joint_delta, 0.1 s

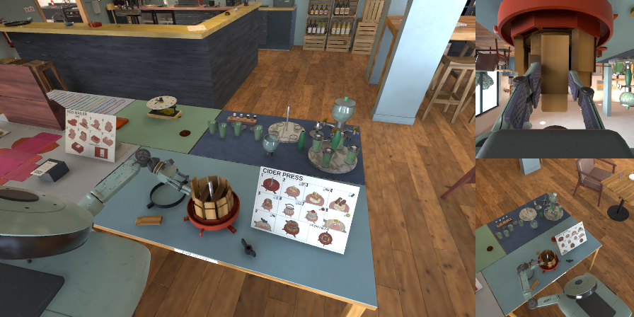R joints -65 85 78 92 -143 -79 -111, 715 -25 159, -10 -88 -47, 99 -11 -1, 41. Torso joints 608. Base. Camera -30 -437 952, 76 19 -62, 21 -98 -4

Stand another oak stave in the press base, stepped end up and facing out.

R500494504500505501504491 B500500500
